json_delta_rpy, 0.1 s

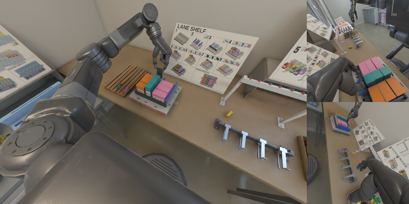R 295 -403 209, 0 1 -100, 71 70 1, 79, tips 15 0 124, 24 94 126, 6 94 125, -10 40 66, -21 39 60. L 489 235 166, -34 1 -94, 2 100 0, 16, tips 15 -25 124, 15 -68 126, 6 -45 62, -10 -43 56, -22 -42 50. Base. Head 29 52. Camera 85 36 498, 49 30 -82, 49 -87 -3

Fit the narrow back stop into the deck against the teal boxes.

{"right": {"grip": 0.83}, "left": {"position": {"x": -0.4, "y": 0.1, "z": -2.5}, "rotation": {"roll": 0.0, "pitch": 1.1, "yaw": 0.0}, "grip": 0.01}}
